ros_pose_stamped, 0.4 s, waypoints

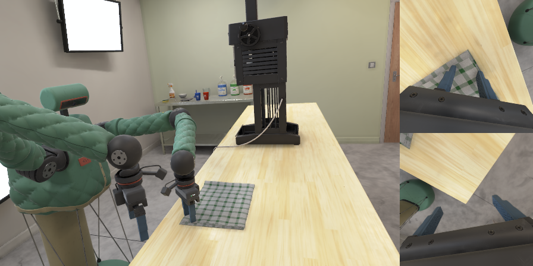R 724 -551 1090, 0 0 -100, 67 -74 0, 110. L 777 -294 956, 0 0 -100, -67 74 0, 45. Camera 1092 -1110 1499, -28 93 -26, 96 26 -10
right_pose: {position: {x: 0.7239, y: -0.5514, z: 1.0897}, orientation: {x: 0.933, y: 0.361, z: 0.002, w: 0.001}}
right_gripper: {position: 0.1100}
left_pose: {position: {x: 0.7767, y: -0.2944, z: 0.9562}, orientation: {x: -0.360, y: 0.933, z: -0.001, w: 0.002}}
left_gripper: {position: 0.0453}

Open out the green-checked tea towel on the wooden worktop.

right_pose: {position: {x: 0.7250, y: -0.5516, z: 1.0892}, orientation: {x: 0.933, y: 0.361, z: 0.001, w: 0.001}}
left_pose: {position: {x: 0.7776, y: -0.2948, z: 0.9518}, orientation: {x: -0.360, y: 0.933, z: 0.000, w: 0.000}}
left_gripper: {position: 0.0353}
